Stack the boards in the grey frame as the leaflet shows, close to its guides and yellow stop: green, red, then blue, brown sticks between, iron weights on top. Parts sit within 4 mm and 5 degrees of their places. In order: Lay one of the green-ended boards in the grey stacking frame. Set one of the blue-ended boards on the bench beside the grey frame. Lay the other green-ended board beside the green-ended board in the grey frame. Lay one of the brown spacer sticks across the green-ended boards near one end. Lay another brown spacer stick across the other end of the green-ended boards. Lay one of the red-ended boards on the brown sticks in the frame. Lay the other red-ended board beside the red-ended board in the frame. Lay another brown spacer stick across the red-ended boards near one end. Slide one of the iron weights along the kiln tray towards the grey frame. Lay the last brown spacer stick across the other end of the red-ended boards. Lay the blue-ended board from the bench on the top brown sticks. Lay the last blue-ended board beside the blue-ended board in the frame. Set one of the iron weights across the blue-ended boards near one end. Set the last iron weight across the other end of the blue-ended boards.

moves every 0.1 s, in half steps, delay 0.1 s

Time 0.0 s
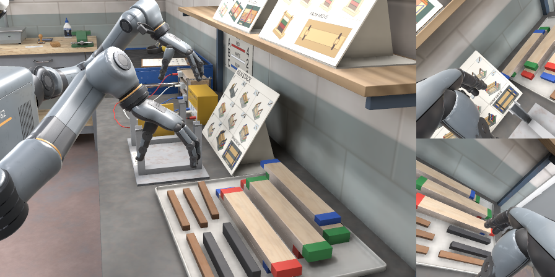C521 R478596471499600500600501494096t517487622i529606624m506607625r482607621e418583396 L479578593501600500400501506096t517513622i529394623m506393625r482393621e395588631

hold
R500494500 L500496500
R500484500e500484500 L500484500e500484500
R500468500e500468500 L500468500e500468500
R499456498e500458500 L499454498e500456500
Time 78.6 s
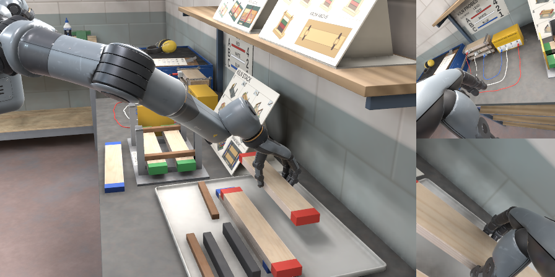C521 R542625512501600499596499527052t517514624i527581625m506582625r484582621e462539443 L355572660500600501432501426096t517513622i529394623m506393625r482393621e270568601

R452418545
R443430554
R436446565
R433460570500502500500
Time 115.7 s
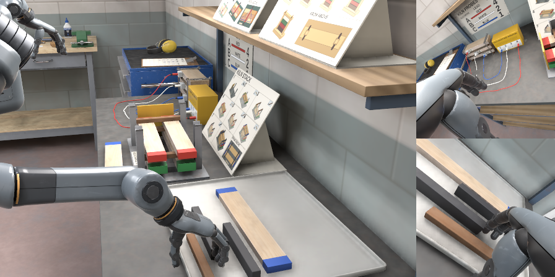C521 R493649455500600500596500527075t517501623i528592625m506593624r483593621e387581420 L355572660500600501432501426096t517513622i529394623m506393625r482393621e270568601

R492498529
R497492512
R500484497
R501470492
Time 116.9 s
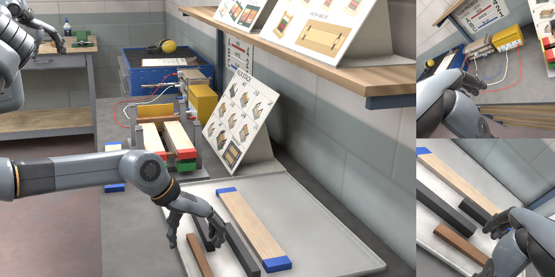C521 R493641460501600496596500528075t517501623i528592625m506592624r483592621e387581420 L355572660500600501432501426096t517513622i529394623m506393625r482393621e270568601

R511514507475500494500t500513500i499489500m500488500r501488500
R505512506485500497500t500512500i499489500m500488500r501488500
Rt500510500i499488500m500488500r501488500
R500500500t500509500i499490500m500495500r500495500
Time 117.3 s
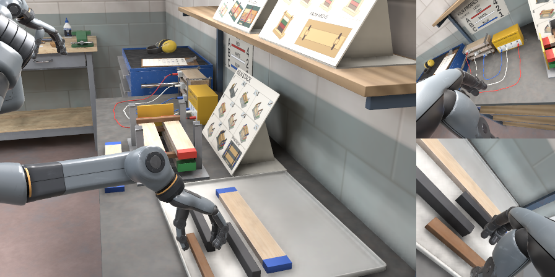C521 R495643460505598480596501528047t517516623i526579625m506579625r485578621e390585423 L355572660500600501432501426096t517513622i529394623m506393625r482393621e270568601

Rt500502500m500495500r500495500
Rt500502500m500497500
Ri500497500m500498500
Ri500499500m500498500
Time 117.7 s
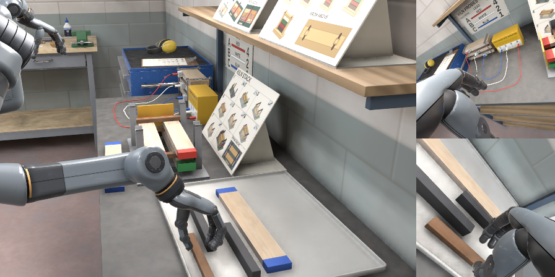C521 R495643460505598480596501528031t517523623i526569625m506570625r485570621e390585424 L355572660500600501432501426096t517513622i529394623m506393625r482393621e270568601

R500510503t501505499i500497499
R500520503t500502500i500501500
R500526500t500501500i500501500
R500530500
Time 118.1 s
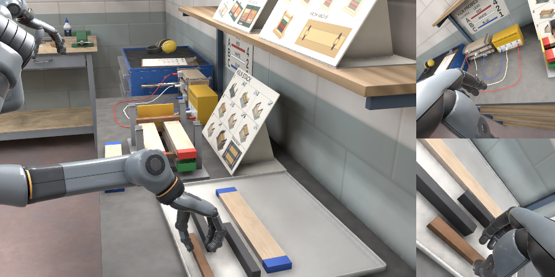C521 R495646460505598480596501528026t517526623i525568625m506569625r485569621e390587425 L355572660500600501432501426096t517513622i529394623m506393625r482393621e270568601

R498528501
R498522501
R500512500
hold
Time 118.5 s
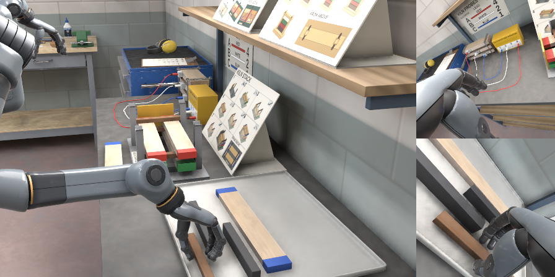C521 R495651460505598480596501528027t517525623i525569625m506569625r485569621e390588427 L355572660500600501432501426096t517513622i529394623m506393625r482393621e270568601

hold
R500500500t500502500i500497500m500497500r500498500
R500502500t500504500i499495500m500495500r500495500
Ri499495500m500495500
Rt500504500i499494500m500495500r500495500
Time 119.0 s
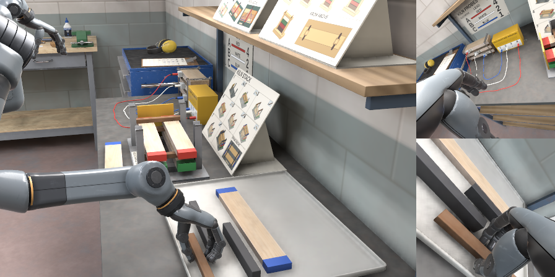C521 R495652460505598480596501528020t517528623i525565625m506565625r486565621e390588427 L355572660500600501432501426096t517513622i529394623m506393625r482393621e270568601

Rt500503500i499494500m500495500r500495500
Rt500499500i499494500m500495500r500495500
Rt501507498i500495498m500498499r501494500
R499498498t502523492i499488495m500495497
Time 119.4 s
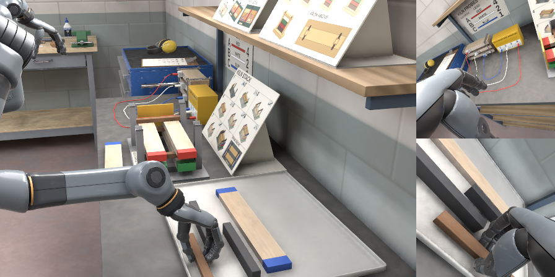C521 R495652460505598480596501528018t517527624i525561626m506561625r486560621e390588427 L355572660500600501432501426096t517513622i529394623m506393625r482393621e270568601

R499480498t505538483i499482491m500492495
R501458502t505539482i498480491m500490495r500494498
R506432511499496498500i498478490m500488494
R511414524499492498500i498477490r501493497
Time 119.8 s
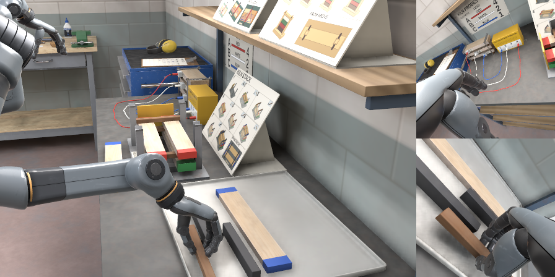C521 R496643461506598480596500529014t517532623i525561625m506562625r486558621e390586424 L355572660500600501432501426096t517513622i529394623m506393625r482393621e270568601

R517422548500482500500e542474475
R521436570499472498500m500488495e558476480
R522452584499466498500
R517466590499464498500
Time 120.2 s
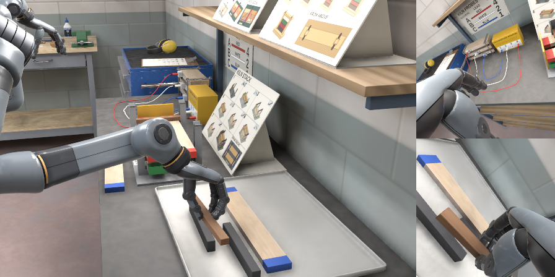C521 R500629472510597480590499543014t517531623i525561625m506562624r486558621e398582420 L355572660500600501432501426096t517513622i529394623m506393625r482393621e270568601

R509472597499462498500
R502476597500462497500
R497478596500462497500
R491478596499462498500
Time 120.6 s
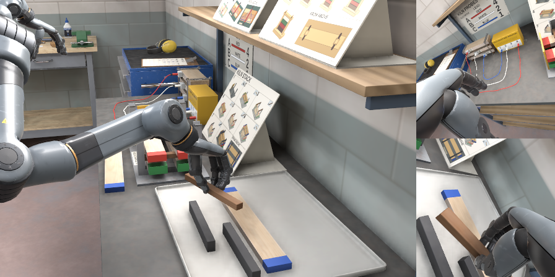C521 R502624494517597483574499567014t517531623i525561625m506562625r486558621e412580421 L355572660500600501432501426096t517513622i529394623m506393625r482393621e270568601

R485476595499462498500
R480476594502462499500
R476476592502462499500
R471474589500462497500
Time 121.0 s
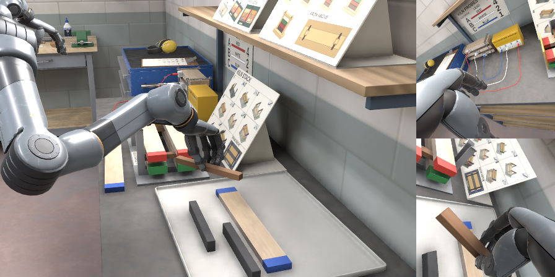C521 R498618518523597489548499588014t517531623i525561625m506562625r486558621e429578426 L355572660500600501432501426096t517513622i529394623m506393625r482393621e270568601

R465472588499462498500
R461474589500464500500
R461474586502464499500
R458474586500462497500
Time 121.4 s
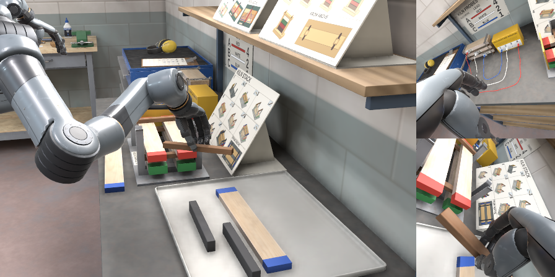C521 R491613535526596494525499597014t517531623i525561625m506562625r486558621e438576432 L355572660500600501432501426096t517513622i529394623m506393625r482393621e270568601

R456476587499462498500
R455478586500462500500
R455480586502462499500
R456482587502464499500
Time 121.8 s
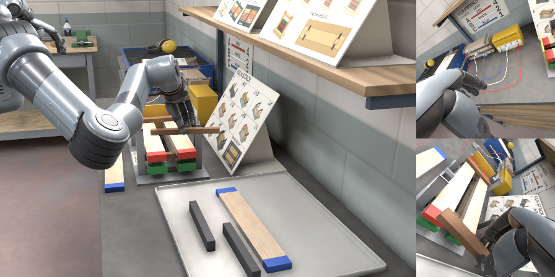C521 R480607557529596502492500600014t517531623i525561625m506562625r486558621e452575446 L355572660500600501432501426096t517513622i529394623m506393625r482393621e270568601

R455486588500468500500
R455492588500472500500
R463496572502482499500
R472498552502492499500
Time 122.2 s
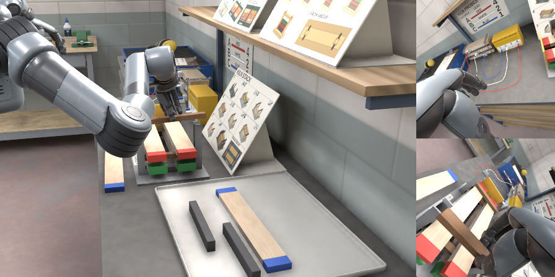C521 R472606574528596507473501596014t517531623i525561625m506562625r486558621e458576459 L355572660500600501432501426096t517513622i529394623m506393625r482393621e270568601

R485498527
hold
hold
hold
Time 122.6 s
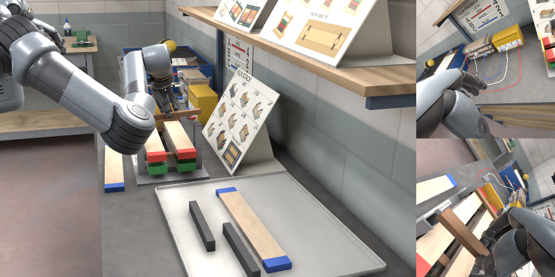C521 R469605579529595508471501596014t517531623i525561625m506562625r486558621e459577466 L355572660500600501432501426096t517513622i529394623m506393625r482393621e270568601

R500506500506500501500
R498512501511502501500
R497518500514502502500
R498520497513502500500
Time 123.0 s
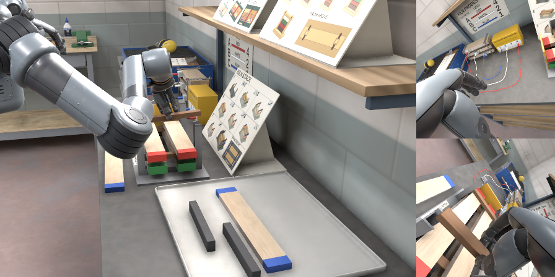C521 R469607580528595513472495596014t517531623i525561625m506562625r486558621e458579464 L355572661500600501432501426096t517513622i529394623m506393625r482393621e270568601

R499524498507500499500
R500526500
R496528498
R492526499
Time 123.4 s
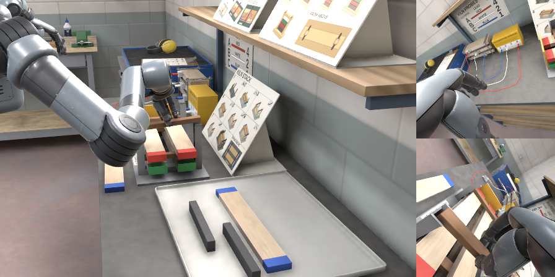C521 R469614579528594517472491596014t517531623i525561625m506562625r486558621e454582461 L355572660500600501432501426096t517513622i529394623m506393625r482393621e270568601

R494524499500500503500
R500522500
R503528500499500506500
R504536499497500510500
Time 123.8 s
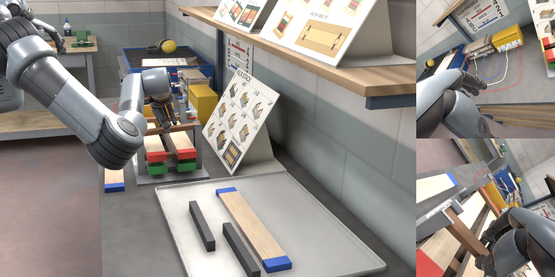C521 R468619579526595517472490596014t517531623i525561625m506562625r486557621e453584461 L355572660500600501432501426096t517513622i529394623m506393625r482393621e270568601

R503542500497500510500
R503544500e488516507
R502536499500500503500
R500524500
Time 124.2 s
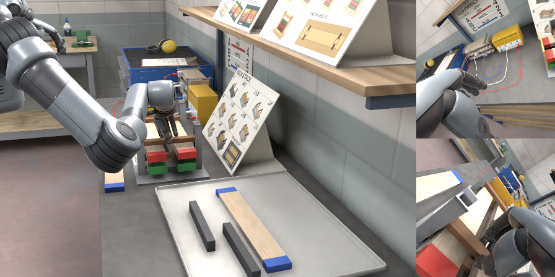C521 R469629579521597516473490596014t517531623i525561625m506562625r486557621e451586462 L355572660500600501432501426096t517513622i529394623m506393625r482393621e270568601

R500512500
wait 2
Rt503519493i499488496m500494497r500497499
R500500500t501500500i500499500m500499500r500499500
R500498500t500499500i500501500m500501500r500501500
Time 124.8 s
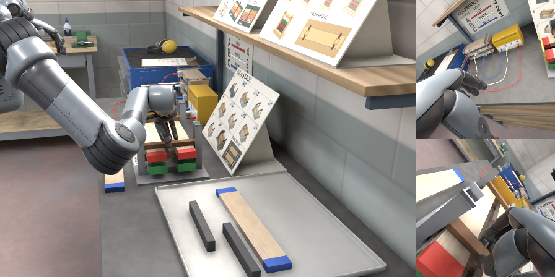C521 R469630579521597516473490596014t517531623i525561625m506562625r486557621e450587462 L355572660500600501432501426096t517513622i529394623m506393625r482393621e270568601

Rt500499500i500502500m500502500r500502500
R502498499t500499500i500502500m500502500r500504500
R500494500t500498500i500502500m500503500r500504500
R498482501t500492500i501508500m500508500r499512500
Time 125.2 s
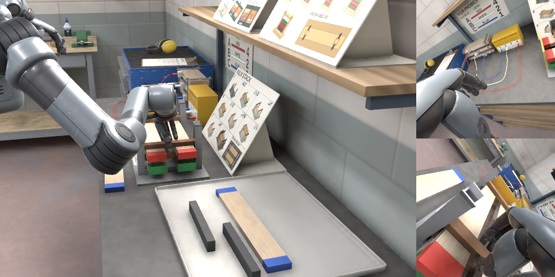C521 R469629579520597516473490596019t517528623i525564625m506564625r486560621e451586462 L355572660500600501432501426096t517513622i529394623m506393625r482393621e270568601

R497468505500502500500t500488500i501513499m500513499r499513500
R486458521500508500500t500484501i502517500m500516500r499516500
R475456540500516503500t500483501i502517500m500517500r498518500
R470470543499524506500m500512500r499515500
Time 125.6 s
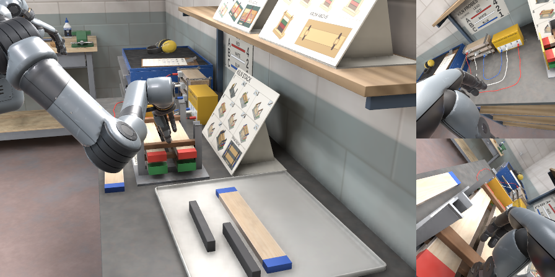C521 R467623581521597515476490596042t517518623i526576625m506576624r485573621e451586464 L355572660500600501432501426096t517513622i529394623m506393625r482393621e270568601

R471482538499532506500t500493500r499510500
R469490532502534506500
R468494530502534506500
R467500526501536504500
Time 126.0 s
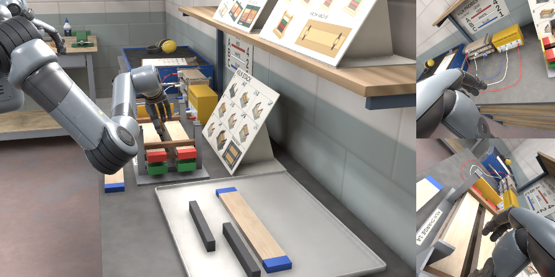C521 R460619591519598510501489599065t517506624i527587625m506588624r484588621e445594476 L355572660500600501432501426096t517513622i529394623m506393625r482393621e270568601

R464502523501536504500
R462508520501534507500
R460510516501534507500
R460512511499536506500
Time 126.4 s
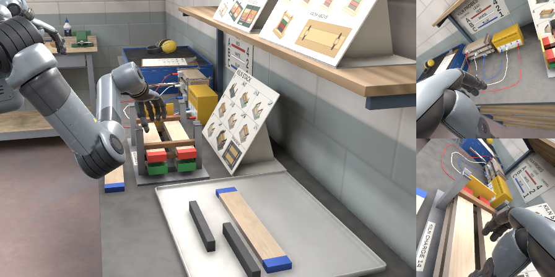C521 R453619595517598506526489596066t517506624i527587625m506588624r484588621e438599483 L355572660500600501432501426096t517513622i529394623m506393625r482393621e270568601

R459514509501534504500
R461516505502534506500
R461518502501534507500
R463520501499534506500
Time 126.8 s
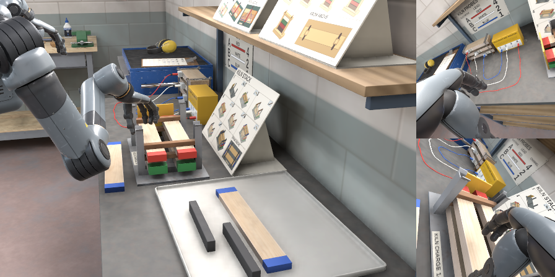C521 R444622597513599503551490585066t517506624i527587625m506588624r484588621e428604489 L355572660500600501432501426096t517513622i529394623m506393625r482393621e270568601

R464522500499534506500e475506520
R464524496501534507500e491500517
R465524494501536507500e495498516
R467526493499536506500e494498518
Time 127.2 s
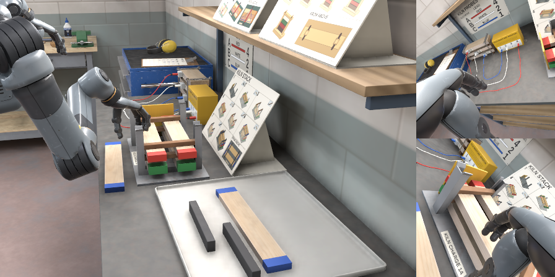C521 R434628596508600500575494566066t517506624i527587625m506588624r484588621e422605494 L355572660500600501432501426096t517513622i529394623m506393625r482393621e270568601

R469528493499534506500e494498518
R472530494501534507500e492500516
R474534493501534507500e480502516
R475536491501534507500
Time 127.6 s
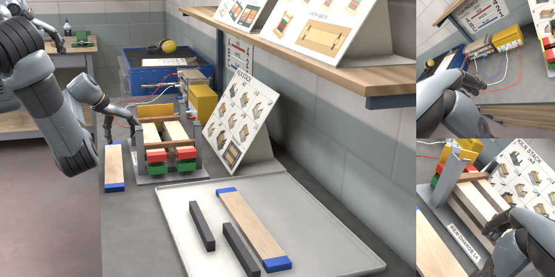C521 R428634595503600499590498543066t517506624i527587625m506588624r484588621e419605498 L355572660500600501432501426096t517513622i529394623m506393625r482393621e270568601

R477538490499534506500
R477540490501526504500
R478540492501516504500
R488524494500508503500
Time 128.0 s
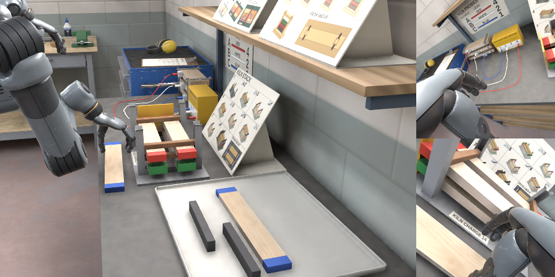C521 R423642593499600499597501524066t517506624i527587625m506588624r484588621e413606499 L355572660500600501432501426096t517513622i529394623m506393625r482393621e270568601

R496508498500502500500
R500500500
hold
hold
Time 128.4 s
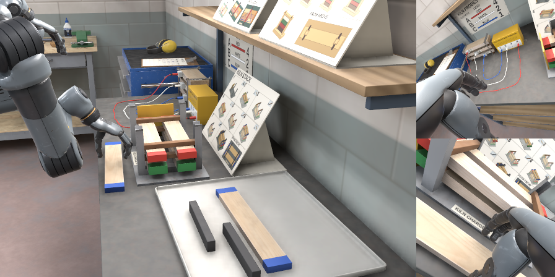C521 R421645592499600499598502520066t517506624i527587625m506588624r484588621e411607499 L355572660500600501432501426096t517513622i529394623m506393625r482393621e270568601

hold
R500510500499500498500
R498520501
R497526502
R498530501
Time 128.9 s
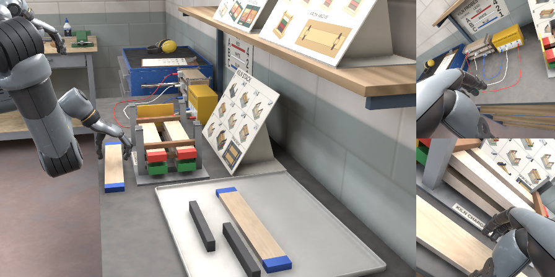C521 R421647593499600498598501520066t517506624i527587625m506588624r484588621e411607499 L355572660500600501432501426096t517513622i529394623m506393625r482393621e270568601

R500526500
R502518499
R500510500
hold
